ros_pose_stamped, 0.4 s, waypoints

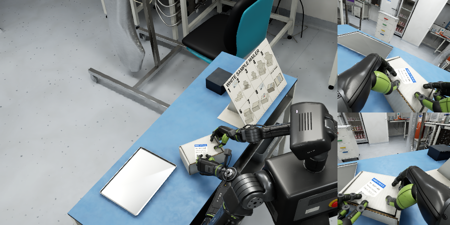R 498 182 93, 5 64 -77, 99 6 11, 17, tips 16 24 124, 15 69 125, 7 43 74, -10 40 66, -21 39 59. L 442 251 91, 83 -20 -53, -28 -96 -8, 3, tips 15 -34 124, 15 -60 126, 7 -43 74, -10 -40 66, -21 -39 60. Base. Camera -613 558 1593, 67 -11 -73, -27 -96 -11
right_pose: {position: {x: 0.4976, y: 0.1821, z: 0.0931}, orientation: {x: -0.631, y: -0.697, z: -0.270, w: 0.209}}
right_gripper: {position: 0.0171}
right_thumb: {thumb_x: 0.0165, thumb_y: 0.0239, thumb_z: 0.1240}
right_index: {index_x: 0.0152, index_y: 0.0687, index_z: 0.1251}
right_middle: {middle_x: 0.0066, middle_y: 0.0434, middle_z: 0.0739}
right_ring: {ring_x: -0.0096, ring_y: 0.0402, ring_z: 0.0655}
right_little: {little_x: -0.0214, little_y: 0.0391, little_z: 0.0591}
left_pose: {position: {x: 0.4421, y: 0.2511, z: 0.0911}, orientation: {x: 0.862, y: -0.142, z: 0.486, w: 0.034}}
left_gripper: {position: 0.0029}
left_thumb: {thumb_x: 0.0153, thumb_y: -0.0337, thumb_z: 0.1240}
left_index: {index_x: 0.0155, index_y: -0.0601, index_z: 0.1257}
left_middle: {middle_x: 0.0067, middle_y: -0.0431, middle_z: 0.0741}
left_ring: {ring_x: -0.0098, ring_y: -0.0403, ring_z: 0.0660}
left_little: {little_x: -0.0211, little_y: -0.0392, little_z: 0.0598}
base: {forward: 0.0000, left: 0.0000, turn_left: 0.000}

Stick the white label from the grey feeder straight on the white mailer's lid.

right_pose: {position: {x: 0.4968, y: 0.1808, z: 0.0817}, orientation: {x: -0.634, y: -0.698, z: -0.266, w: 0.202}}
right_gripper: {position: 0.0242}
right_thumb: {thumb_x: 0.0034, thumb_y: 0.0165, thumb_z: 0.1242}
right_index: {index_x: 0.0150, index_y: 0.0687, index_z: 0.1250}
right_middle: {middle_x: 0.0066, middle_y: 0.0435, middle_z: 0.0734}
right_ring: {ring_x: -0.0096, ring_y: 0.0402, ring_z: 0.0656}
right_little: {little_x: -0.0214, little_y: 0.0391, little_z: 0.0594}
left_pose: {position: {x: 0.4465, y: 0.2537, z: 0.0943}, orientation: {x: 0.838, y: -0.275, z: 0.472, w: -0.014}}
left_gripper: {position: 0.0026}
left_thumb: {thumb_x: 0.0152, thumb_y: -0.0336, thumb_z: 0.1240}
left_index: {index_x: 0.0152, index_y: -0.0592, index_z: 0.1248}
left_middle: {middle_x: 0.0066, middle_y: -0.0427, middle_z: 0.0734}
left_ring: {ring_x: -0.0098, ring_y: -0.0408, ring_z: 0.0662}
left_little: {little_x: -0.0209, little_y: -0.0392, little_z: 0.0599}
